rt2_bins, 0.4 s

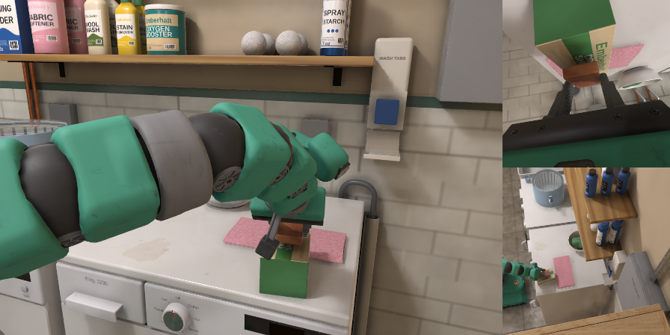R 499 -371 104, 73 9 -68, -13 99 -1, 44. Camera -92 -495 374, 91 31 -27, 33 -95 2

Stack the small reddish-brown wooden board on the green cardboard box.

0 128 128 125 128 128 128 171
